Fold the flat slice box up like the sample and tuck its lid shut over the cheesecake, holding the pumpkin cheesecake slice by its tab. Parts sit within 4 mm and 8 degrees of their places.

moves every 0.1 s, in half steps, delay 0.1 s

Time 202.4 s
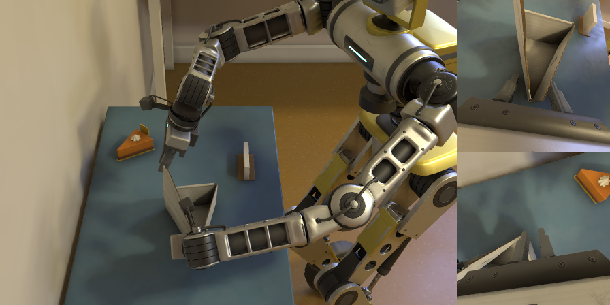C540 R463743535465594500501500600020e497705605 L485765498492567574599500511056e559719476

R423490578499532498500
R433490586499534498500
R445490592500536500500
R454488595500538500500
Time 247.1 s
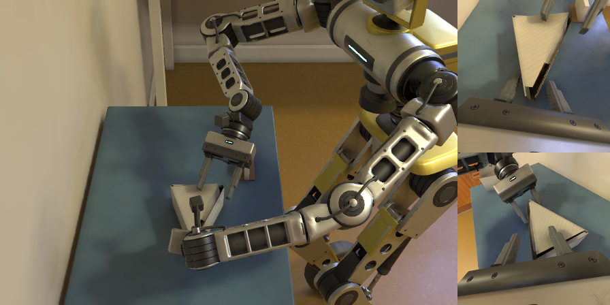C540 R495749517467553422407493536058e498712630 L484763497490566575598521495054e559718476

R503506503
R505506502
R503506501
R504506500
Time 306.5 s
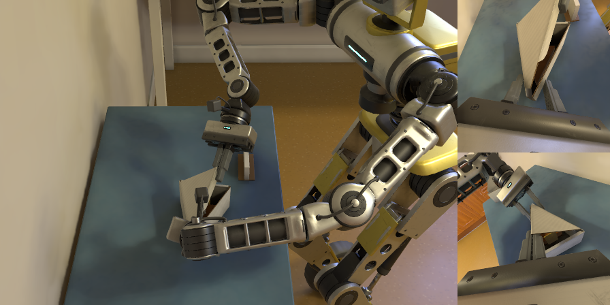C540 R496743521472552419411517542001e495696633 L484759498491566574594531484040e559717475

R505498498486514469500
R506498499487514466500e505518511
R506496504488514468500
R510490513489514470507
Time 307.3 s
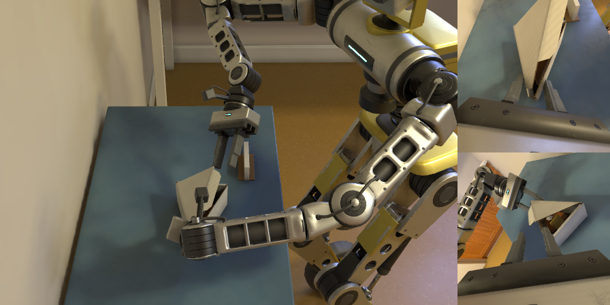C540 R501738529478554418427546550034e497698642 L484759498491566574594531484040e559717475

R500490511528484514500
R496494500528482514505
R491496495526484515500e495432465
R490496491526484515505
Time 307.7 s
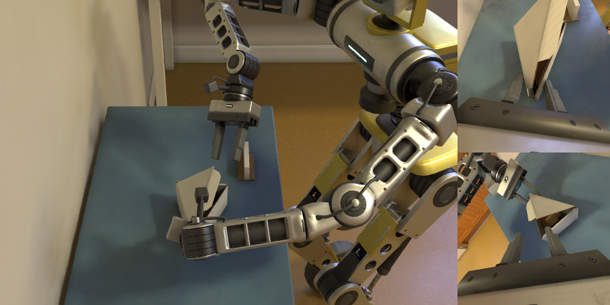C540 R501736531481567428417528548045e496684640 L484759498491566574594531484040e559717475

R487496490528484514500
R487498490528484514504
R488498488525484513500
R488498488525486511500
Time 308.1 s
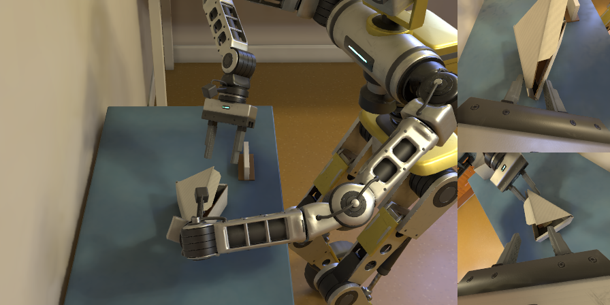C540 R499735529481578440410510542054e496671631 L484759498491566574594531484040e559718475

R492498492517490508500
hold
hold
L500500500502500499497
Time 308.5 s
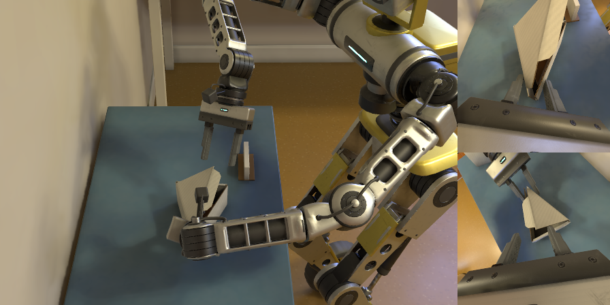C540 R497735528481582447407502537054e496667625 L484759498491566574594531484040e559718475

hold
L500500500501500502497
hold
L500500500500500500497
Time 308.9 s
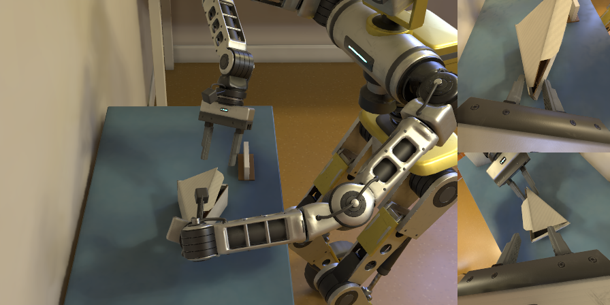C540 R497735528481582447407502537054e496667625 L484759498490565575594531485035e559718475

L500500500
L500500500500500500497
hold
hold
hold
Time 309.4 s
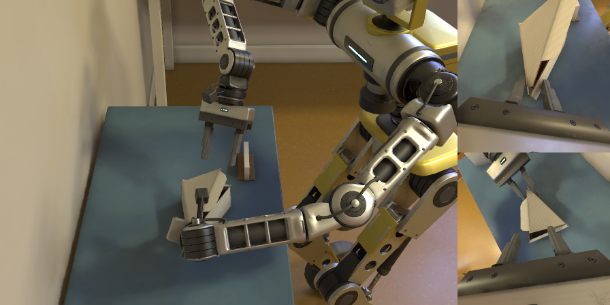C540 R497735528481582447407503537054e496667625 L484759498491565575594531485031e559718475

L500500500500500500495
hold
R498510486499502503500
R494524461498502510500e498508455
R493532449498502510500
R490528452
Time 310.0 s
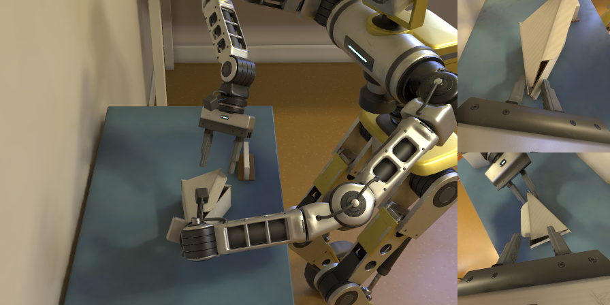C540 R496738523477581446407499538054e496668620 L484759498491566575594531485031e559718475

R490516467499502503500
R494506485
hold
hold
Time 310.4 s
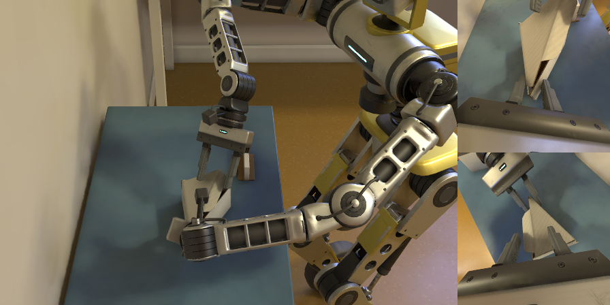C540 R495741517475580446408498539054e496671613 L484759498491566575594531485031e559718475

hold
R497504503
R494506507501500502500
R491510509
R491510509500500500500
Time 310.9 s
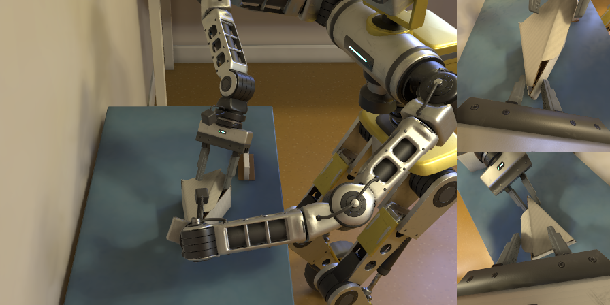C540 R494742518475580446408497539054e496671613 L484759498491566575594531485031e559718475

R489510509501500497500
R489508509500500496500
R486508508501500497500
R484510509503500501500
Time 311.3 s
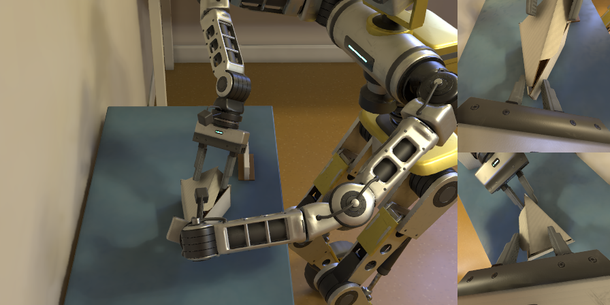C540 R493743519476580446408498538054e495672615 L484759498490566575594531485031e559718475

R483516512504500505500
R486520513502500505500
R492512508
R497504503
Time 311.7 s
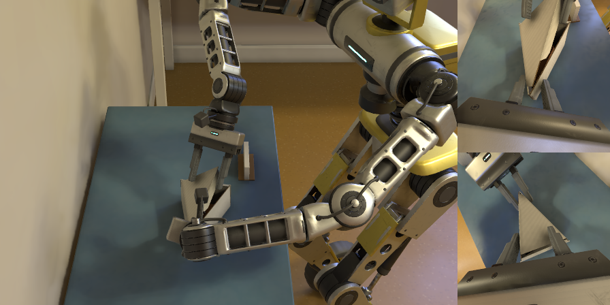C540 R490746521475581447407496537054e495674616 L484759498490565575594531485031e559718475

hold
R500500500501500502500
R500500500
hold
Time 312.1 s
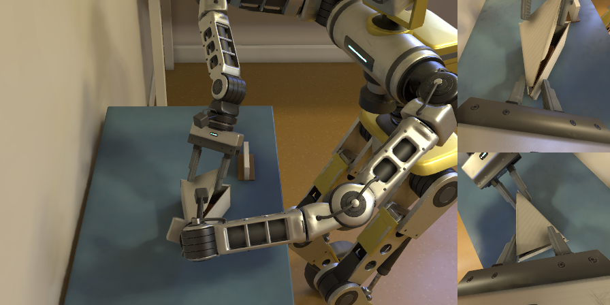C540 R489746521474580447407495537054e495674617 L484759498490565575594531485031e559718475

hold
R501502502498502505500
R503506501496502515500e499506494
R506508499493502518500
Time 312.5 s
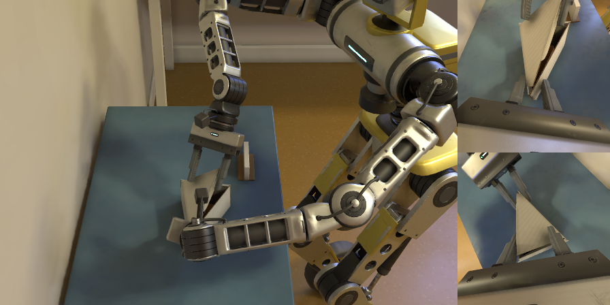C540 R490747522471579446408492538054e495675616 L484759498490565575594531485031e559718475

R507506497490504513500
R507504497486506504500
R509502496483506497500
R511500495483506492500
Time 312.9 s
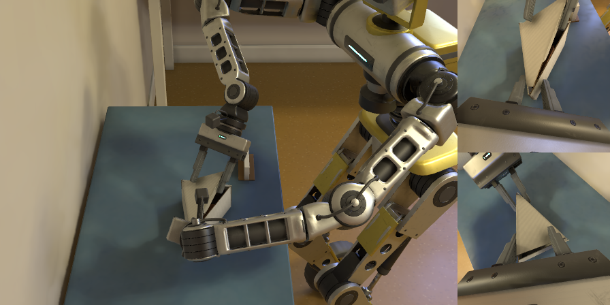C540 R491748521463573442410487541055e494678617 L484759498491565575594531485031e559717475

R512502493483506490500
R512502493485504491500
hold
hold
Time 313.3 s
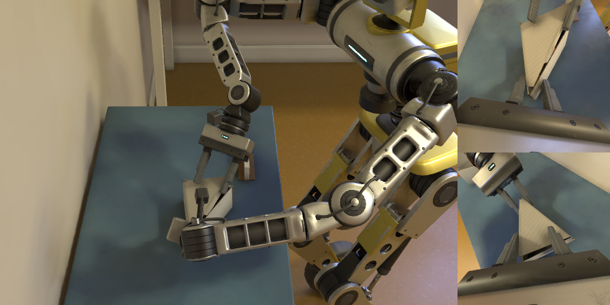C540 R493748520464567435411497546054e493685620 L484759498491566575594531484030e559717475

R500502500499502498500 L500500500501498502510
R498502501494504496500e500504504 L500500500501498502504
R497502499490508493500 L500500500500500500500
R497504499487506495500 L500500500500500500503
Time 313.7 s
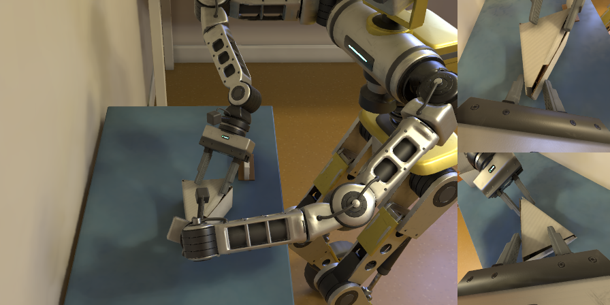C540 R493748520464566434412500547054e493686621 L484759498490565575594532485035e559718474

R497504499486504498500
R498506501485502500500
R500504500484502503500
R504506498486500504500e508566527
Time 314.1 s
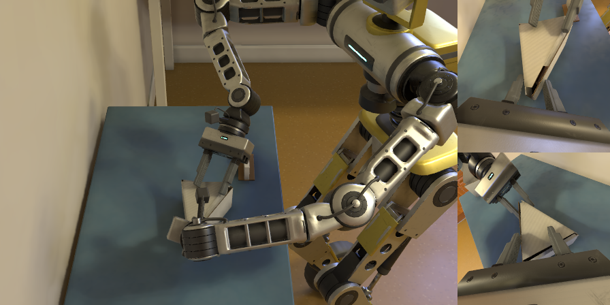C540 R492748520463560429414506550054e494692624 L484759498490566575594532485038e559718475

R502504499491500504500e516590532
R501504502493500503500e525598533
R497502503e530590528
R497502503499500503500e522558514
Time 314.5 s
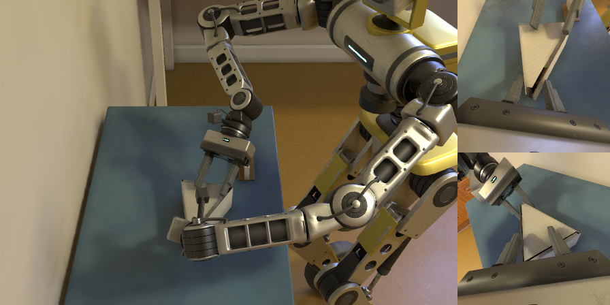C540 R493749520462553425414508550054e497708630 L484759498490565575594532485038e559718474

Re509522505
hold
hold
L500500500500500500505
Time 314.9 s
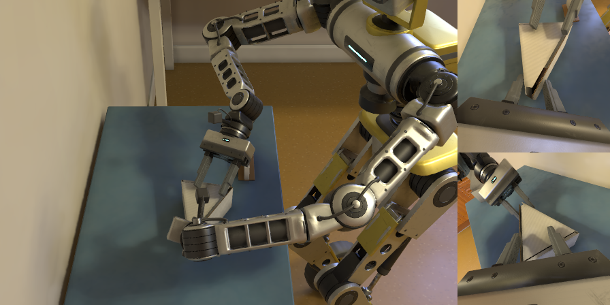C540 R492749520461553424414507550054e499715632 L484759498490565575594532485038e559718474

R502502499
hold
R500502500
L500500500500500500507
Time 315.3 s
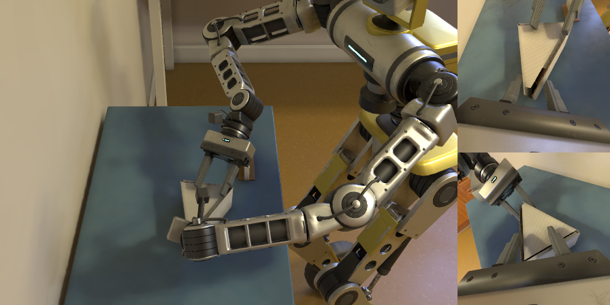C540 R492750520461552424414507550054e500716632 L484759498490565575594532485043e559718474

hold
R500502500 L500500500500500500506
hold
hold
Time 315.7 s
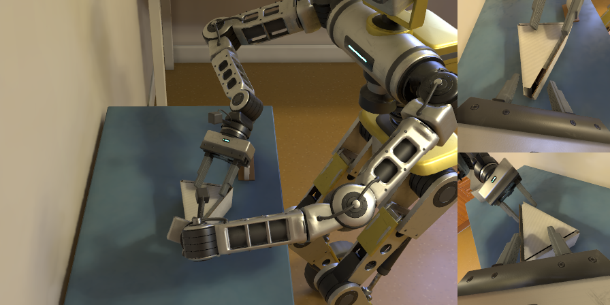C540 R492750520461553424414507550054e500716632 L484759498490565575594532485056e559718474

hold
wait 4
R500498500
R500496500
hold
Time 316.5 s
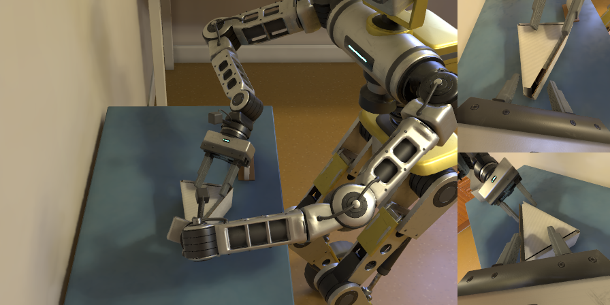C540 R492750520461553424414507550054e500716632 L484759498490565575594532485056e559718474

R500494500
R500492500
R500492500
hold
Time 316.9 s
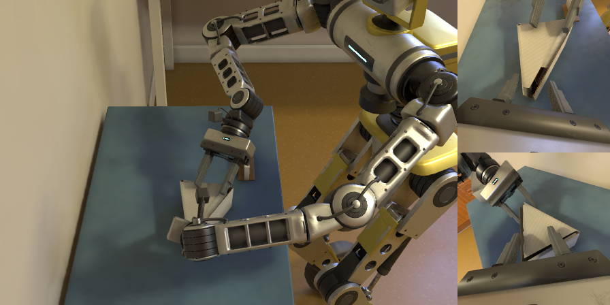C540 R492748520461553424414507550054e499715632 L484759498490565575594532485056e559718474

hold
hold
R500506500
R500512500
R500512500
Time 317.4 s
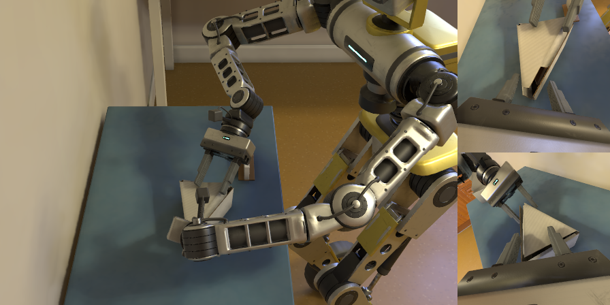C540 R492748520461553424414507550054e499715632 L484759498490565575594532485056e559718474

hold
R500504500e505512502
R500504500e508516503
hold
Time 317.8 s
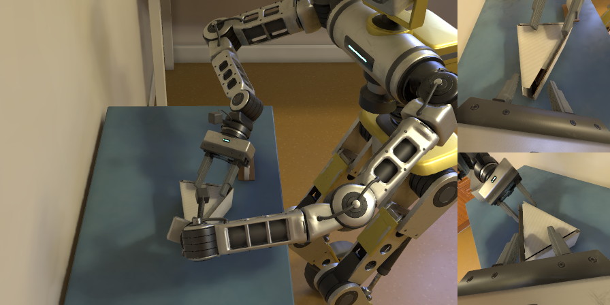C540 R492750520461552424414507550054e500717633 L484759498490565575594532485056e559718474

hold
hold
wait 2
R500498500
hold
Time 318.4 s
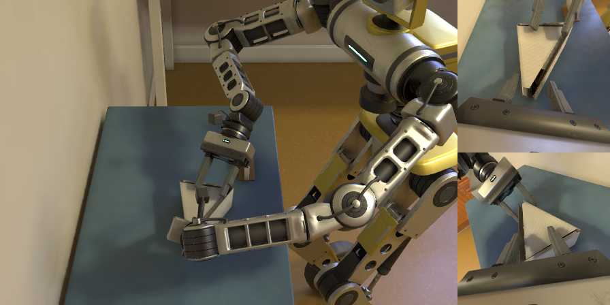C540 R492750520461553424414507550054e501718633 L484759498490565575594532485056e559718474

R500496500
R500496500
R500496500
R500496500
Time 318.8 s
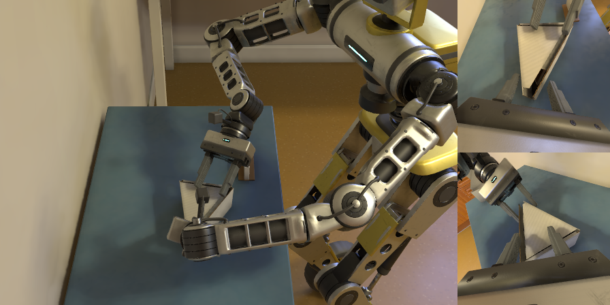C540 R492749520461553424414507550054e501718633 L484759498490565575594532485056e559718474

hold
hold
hold
hold
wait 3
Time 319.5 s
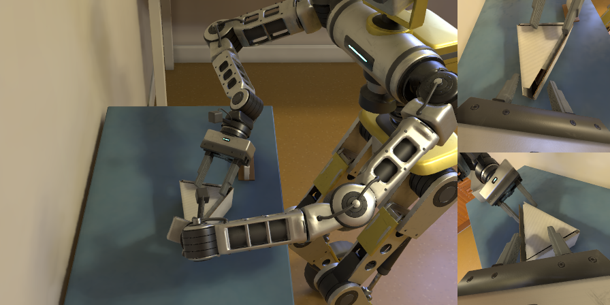C540 R492749520461553424414507550054e500717633 L484759498490565575594532485056e559718474

hold
hold
hold
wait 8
R506486513495504485494 L497500499
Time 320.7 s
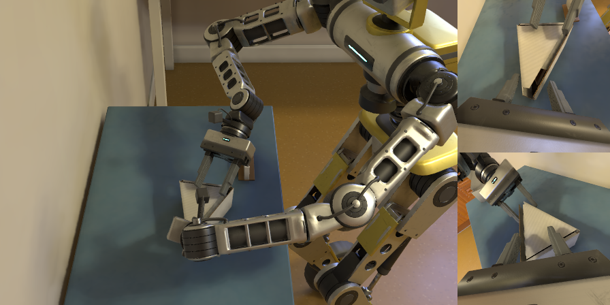C540 R492749520461553424414507550054e500717633 L484759498490565575594532485056e559718474

R513472525492506471489
R515468528491506465500 L496500502
R515476524490506463494 L496500502
R514482522490506463500
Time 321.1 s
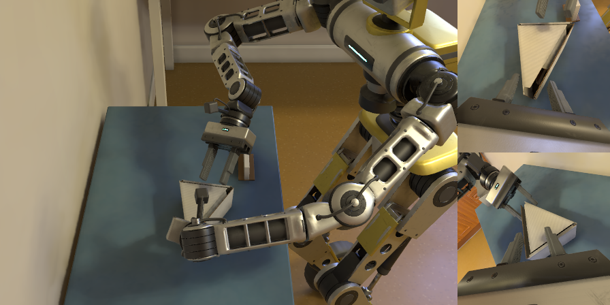C540 R495745524467555423418524552043e500715638 L484759498490565575594532485056e559717475

R516486521492506462495e502486530
R514486518493506464500e501484526
R515486513491506465496e503490523 L500500500
R515486509491506465500e505498517
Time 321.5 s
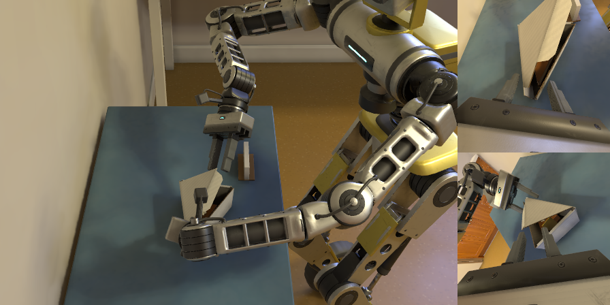C540 R498741529479557421430548553032e501713644 L483759498490565575594532485056e558717475

R516488506490508463496e505498515
R517488503490506463500
R519488503491506465496
R518488501491506465500
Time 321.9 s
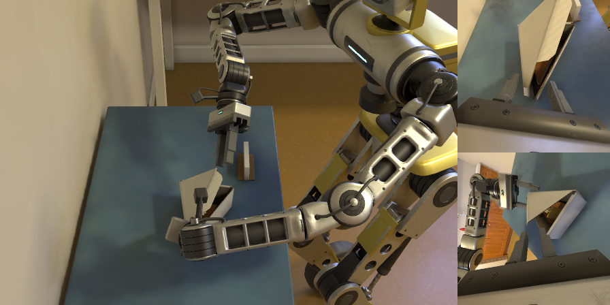C540 R501738530491555417449569552024e502712648 L483759498490565575594532485056e558717475

R517488499492506466500
R510494498495504478500
hold
hold
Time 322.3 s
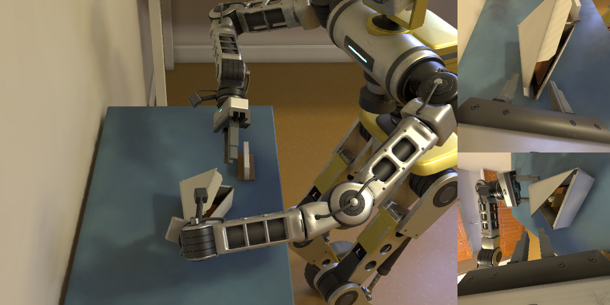C540 R504736530499552415468581549020e503713649 L483759498490565575594532485056e558717475

R500500500
R498502496
R489510474
R480520454
R478522451
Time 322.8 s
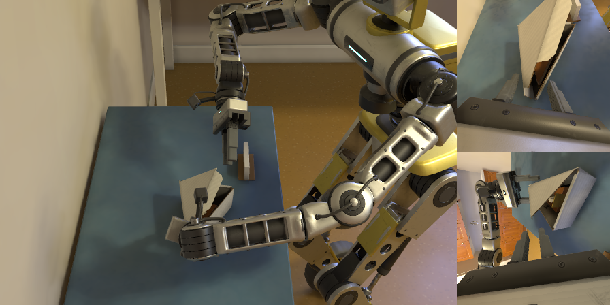C540 R504737528499552414468581549020e503714647 L483759498490566575594532485056e558717475

R483516462
R491508480
R497504493500500500500
hold
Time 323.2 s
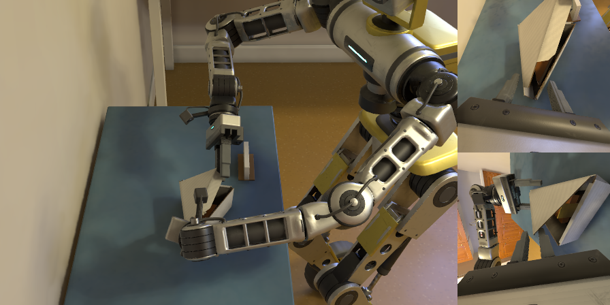C540 R500740520500552414468581549020e501716639 L483759498490565575594532485056e558717475

hold
R499502498496510506500
R499504494493522514500
R501504493490526517500
